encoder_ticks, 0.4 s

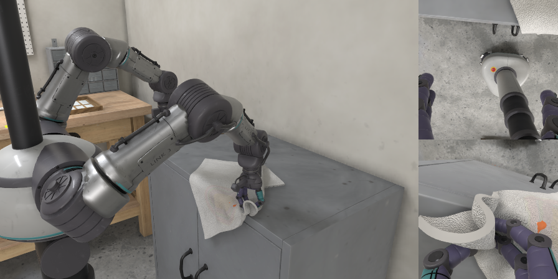R joints 126 7 22 80 -29 -50 -84, 410 -131 916, 4 0 -100, -36 93 -1, 0, tips 0 -7 95, 8 7 95, -8 1 97. L joints 154 -11 -7 99 16 -57 79, 343 171 1014, 0 0 -100, 0 -100 0, 83, tips 0 50 96, 8 -49 97, -8 -49 97. Torso joints 301. Camera -62 -667 1351, 52 78 -34, 83 -56 -1
3480,2124,2298,2954,1721,1475,1088,0,0,-7,95,8,7,95,-8,1,97,3804,1919,1963,3175,2230,1396,2950,83,0,50,96,8,-49,97,-8,-49,97,301

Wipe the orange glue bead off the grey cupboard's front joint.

3474,2111,2302,2950,1725,1476,1097,0,0,24,66,8,-18,78,-8,-28,72,3803,1920,1963,3174,2230,1396,2950,83,0,50,96,8,-49,97,-8,-49,97,301
